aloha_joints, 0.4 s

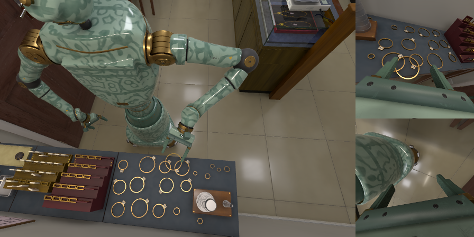R joints 6 55 -73 85 -138 31 0, 127 -320 546, -10 23 -97, 48 -84 -25, 110. L joints -11 86 -25 136 -8 -31 -80, 400 281 913, 76 -37 -53, -36 -92 13, 85. Torso joints 327. Base. Camera 539 338 1650, -40 -6 -92, -6 100 -4
[-0.199, 1.499, -0.445, 2.378, -0.148, -0.535, -1.399, 0.77, 0.103, 0.953, -1.271, 1.478, -2.413, 0.540, -0.003, 1.00, 0.327, 0.000, 0.000, 0.000]

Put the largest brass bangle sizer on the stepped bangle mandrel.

[0.022, 1.407, -0.573, 2.324, 0.226, -0.567, -1.895, 0.77, 0.103, 0.953, -1.271, 1.478, -2.413, 0.541, -0.003, 1.00, 0.327, 0.000, 0.000, 0.001]
